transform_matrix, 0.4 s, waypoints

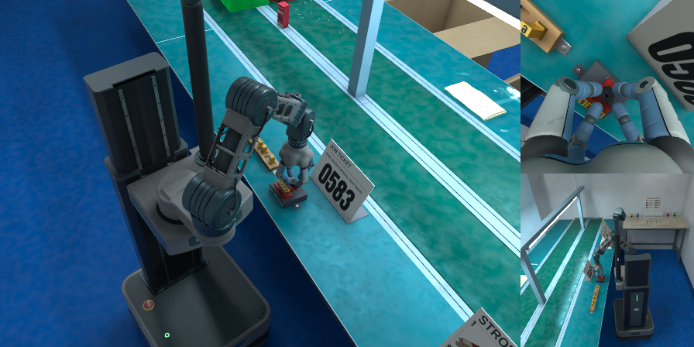R 124 378 822, 0 0 -100, 99 -17 0, 29, tips 0 -24 157, 24 0 157, 0 24 158, -24 0 158. Base. Camera 893 -336 1935, -55 41 -72, 59 80 0
matrix: 0.172 0.985 0.000 0.124 0.985 -0.172 -0.001 0.378 -0.001 0.000 -1.000 0.822; gripper: 0.029; thumb: 0.000 -0.024 0.157; index: 0.024 0.000 0.157; middle: 0.000 0.024 0.158; ring: -0.024 0.000 0.158
base: 0.000 0.000 0.000

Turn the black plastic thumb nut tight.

matrix: -0.640 0.769 0.000 0.123 0.769 0.640 0.000 0.377 0.000 0.000 -1.000 0.822; gripper: 0.030; thumb: 0.000 -0.025 0.157; middle: 0.000 0.025 0.158; ring: -0.025 0.000 0.158
